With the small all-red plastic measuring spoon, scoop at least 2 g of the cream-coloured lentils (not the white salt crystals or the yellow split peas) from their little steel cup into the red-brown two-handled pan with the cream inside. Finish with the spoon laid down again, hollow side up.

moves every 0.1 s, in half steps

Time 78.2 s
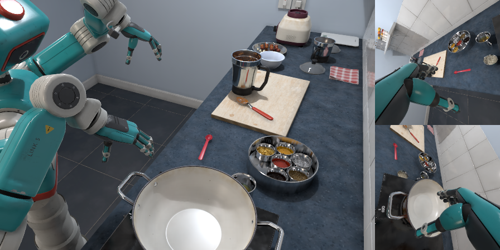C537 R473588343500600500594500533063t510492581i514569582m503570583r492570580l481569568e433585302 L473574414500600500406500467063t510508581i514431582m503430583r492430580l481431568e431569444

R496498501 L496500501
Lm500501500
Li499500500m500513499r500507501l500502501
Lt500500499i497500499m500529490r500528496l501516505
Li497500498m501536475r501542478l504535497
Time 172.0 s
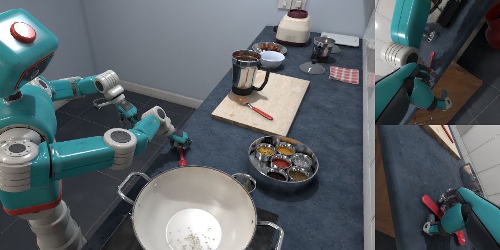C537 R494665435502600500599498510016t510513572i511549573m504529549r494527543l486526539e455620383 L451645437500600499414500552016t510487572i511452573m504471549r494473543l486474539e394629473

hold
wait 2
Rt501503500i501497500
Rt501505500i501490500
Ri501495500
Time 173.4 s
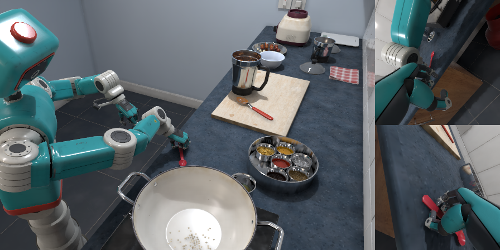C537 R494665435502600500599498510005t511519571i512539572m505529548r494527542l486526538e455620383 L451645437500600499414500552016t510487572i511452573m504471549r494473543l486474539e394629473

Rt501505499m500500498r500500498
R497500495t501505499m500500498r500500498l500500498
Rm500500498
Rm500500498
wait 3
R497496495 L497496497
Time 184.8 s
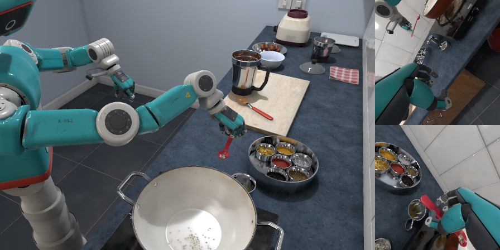C537 R528613386505600501593496464004t512520572i512538573m505529542r493528538l486527534e463588364 L451619437500600499414500552016t510487572i511452573m504471549r494473543l486474539e393601472

R514458429503520497500
R505464427507514496500
R497470429511510493500
R492472432513506493500
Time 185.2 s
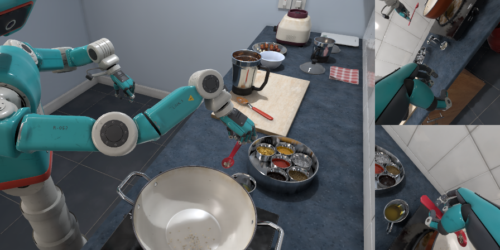C537 R530605372509599506589495455004t512520572i512538573m505529542r493528538l486527534e465587355 L451619437500600499414500552016t510487572i511452573m504471549r494473543l486474539e393601472

R489474437517506492500e498512439
R484474442520504489500e493514436
R479476447523502486500
R472482451527498485500
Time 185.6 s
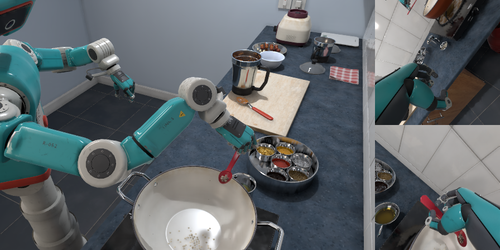C537 R528600360517596521588495452004t512520572i512538573m505529542r493528538l486527534e463591341 L451619437500600499414500552016t510487572i511452573m504471549r494473543l486474539e393601472

R467488456531494484500
R466496461533490484500
R465504465533488484500
R466508469531488484500
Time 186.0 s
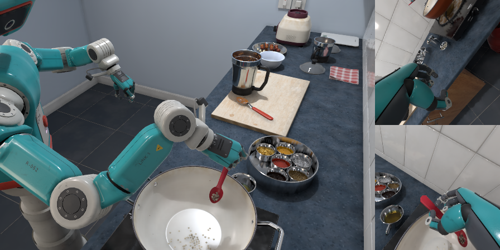C537 R521600353526586544590495457004t512520572i512538573m505529542r493528538l486527534e455598326 L451619437500600500414500552016t510487572i511452573m504471549r494473543l486474539e393601472

R466510471532486486500
R469510473534486486500
R471510474534488488500
R476506475534488488500
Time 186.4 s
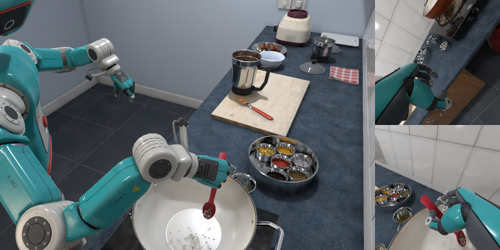C537 R515602348528570566594495465004t512520572i512538573m505529542r493528538l486527534e445604316 L451619437500600500414500552016t510487572i511452573m504471549r494473543l486474539e393601472

R480504476534488488500
R482502478535490490500
R484500477535492490500
R486498475536492489500
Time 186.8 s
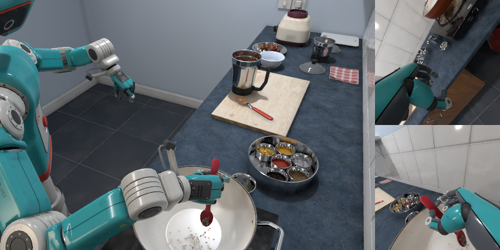C537 R512601343528548583595496470004t512520572i512539573m505529542r493528538l486527534e438609315 L451619437500600500414500552016t510487572i511452573m504471549r494473543l486474539e393601472

R488498474537492491500
R488498474537492491500
R488498474533492492500
R492498483521496495500
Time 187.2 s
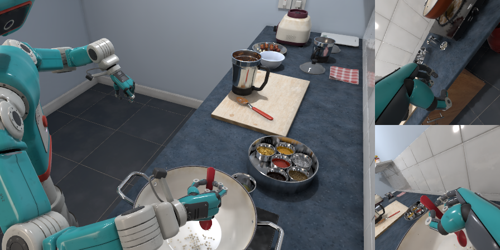C537 R511601338525526593597497475004t512520572i512539573m505529542r493528538l486527534e435614317 L451619437500600500414500552016t510487572i511452573m504471549r494473543l486474539e393601472

hold
hold
hold
hold
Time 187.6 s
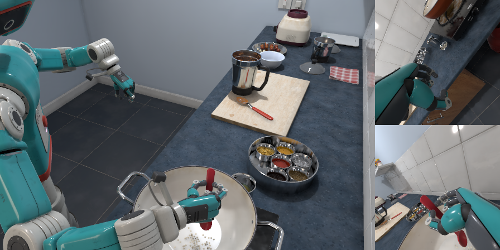C537 R510600337525522594597497475004t512520572i512539573m505529542r493528538l486527534e435614317 L451619437500600500414500552016t510487572i511452573m504471549r494473543l486474539e393601472

R497498503
R495498505
hold
hold
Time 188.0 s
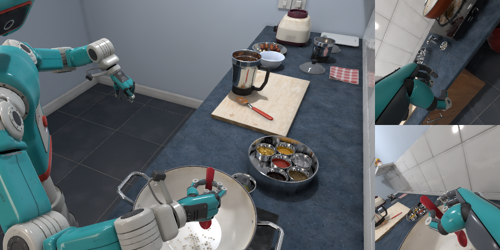C537 R510600338525522594597497475004t512520572i512539573m505529542r493528538l486527534e435614317 L451619437500600500414500552016t510487572i511452573m504471549r494473543l486474539e393601472

Rt500507497i501494498
hold
R497498503
R491488521496504501500t500505498i500495497m500500501
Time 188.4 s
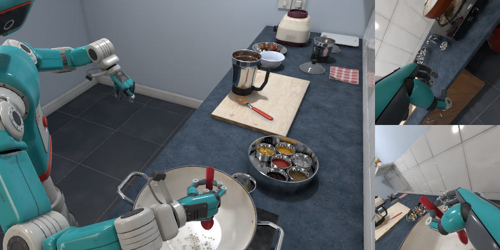C537 R510600338525522594597497475004t512520572i512539574m505529542r493528538l486527534e435614318 L451619437500600500414500552016t510487572i511452573m504471549r494473543l486474539e393601472

R482472545494508501500t500504498l500500501
R473462566494508501500t500503499i500497498m500500502r500499501
R469458577494506501500m500500502r500499502l501499502
R466458580501504498500m500500502
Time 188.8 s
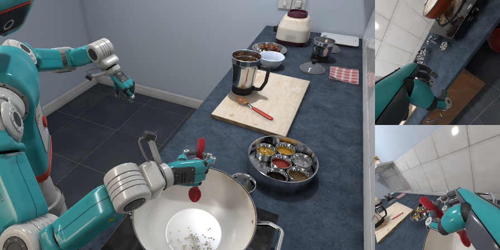C537 R505593353530527591595497469004t511520572i512539574m505529544r493527539l486527536e433614316 L451619437500600500414500552016t510487572i511452573m504471549r494473543l486474539e393601472

R465462576507504494500t501504498i501496498
R464472574513502493500t501505498i501495498
R464484572515502494500
R464502581511504495500i501494497m500500499r500500499
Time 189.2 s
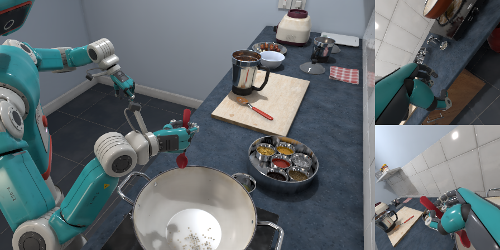C537 R499588368534518592594495467004t512520572i512539574m505529545r493527540l486526536e435619323 L451619437500600500414500552016t510487572i511452573m504471549r494473543l486474539e393601472

R465516593504506499500t500505498i501495497l500501499
R472530591500512500500
R485540582498518500500t500504498
R505546563494526501500
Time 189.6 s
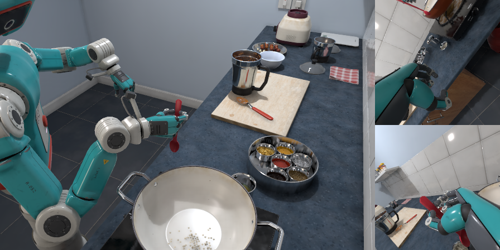C537 R495595387543518589590496457004t512519572i512539573m505529544r493527539l486527535e433627339 L451619437500600500414500552016t510487572i511452573m504471549r494473543l486474539e393601472

R525546545491532504500t500505498e491516576
R539544534489534507500t501507497i501494497e509502555
R544542529487536507500m500500499r500501499e522492542
R549542523488536509500l500500499e529484536
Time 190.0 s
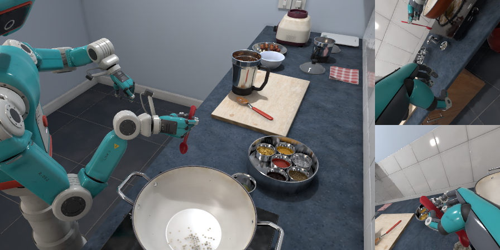C537 R504605394562527573577495436004t512520572i512539573m505529543r493528539l486527535e434629352 L451619437500600499414500552016t510487572i511452573m504471549r494473543l486474539e393601472

R550542521488534511500e535478535
R550544519488534511500r500500499e541472533
R551548517491534513500e543468533
R548554513493532512500e543464533
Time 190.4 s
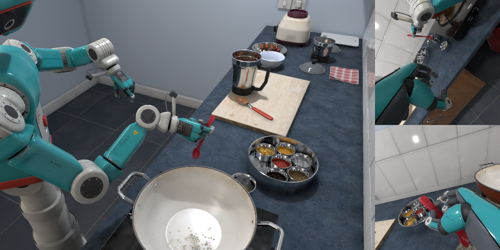C537 R516615399575538554560496420004t512520572i512539573m505529543r493528538l486527534e441624359 L451619437500600499414500552016t510487572i511452573m504471549r494473543l486474539e393601472

R543560508493528512500e535464535
R529564501496520507500e517478529
R512566497500510502500t500506498e502492518
R499556496501504498500e496502507
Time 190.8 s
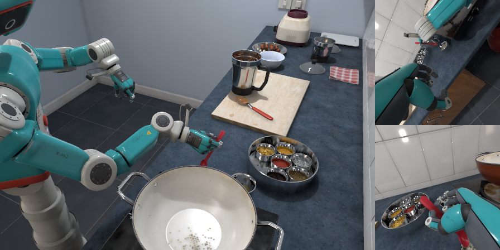C537 R521629399580542544550496413004t512520572i512539573m505529543r493528538l486527534e445619364 L451619437500600499414500552016t510487572i511452573m504471549r494473543l486474539e393601472

R494542493503500495500
R494526493503500495500
R495514495r500500501
Rt501505498i501495497l500500501
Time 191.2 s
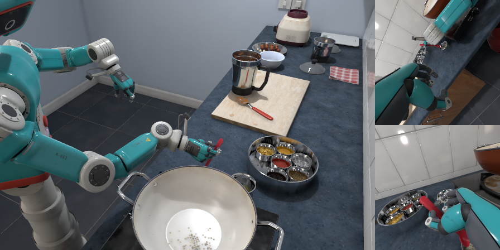C537 R520634399581539544549496413004t512520572i512539573m505529543r493528538l486527534e444621364 L451619437500600499414500552016t510487572i511452573m504471549r494473543l486474539e393601472

hold
hold
hold
Rt500506498i500494497
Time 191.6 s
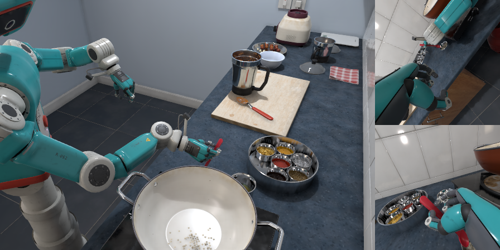C537 R520634399581539544549496413004t512519572i512539573m505529543r493528539l486527535e444621364 L451619437500600499414500552016t510487572i511452573m504471549r494473543l486474539e393601472

R498498492
Ri501494497
R499498494
hold
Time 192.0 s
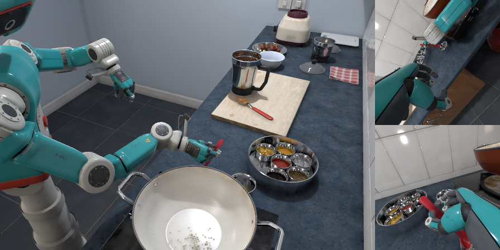C537 R521634398581539544549496413004t512519572i512538573m505529543r493528539l486527535e444621364 L451619437500600499414500552016t510487572i511452573m504471549r494473543l486474539e393601472

hold
Rt500505498i501495497
R498500499
R494502510493494512500m500500501
R491506523485488524500
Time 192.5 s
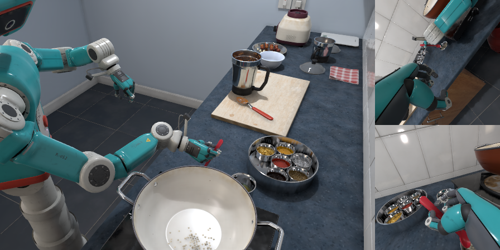C537 R520635399579542544551496414004t512519572i512538573m505529543r493528539l486527535e444621364 L451619437500600499414500552016t510487572i511452573m504471549r494473543l486474539e393601472

R487508530480484529500
R485510532478484528500
R485514530478482528500
R482516529480482527500t501506497m500500499e514478517
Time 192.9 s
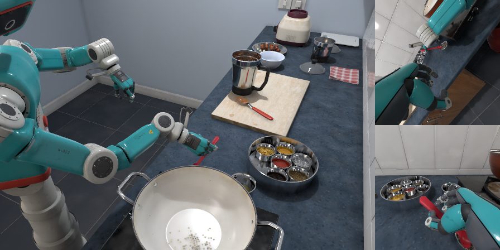C537 R517638407563564545562495421004t512519573i512538573m505529544r493528539l486527535e445618368 L451619437500600499414500552016t510487572i511452573m504471549r494473543l486474539e393601472

R479518524479480525500e519476510
R476518522477480524500e518476508
R474520519477480524500t500507497i501494497r500500499l500500499e515480511
R471522517476478522500i501493496e511482512
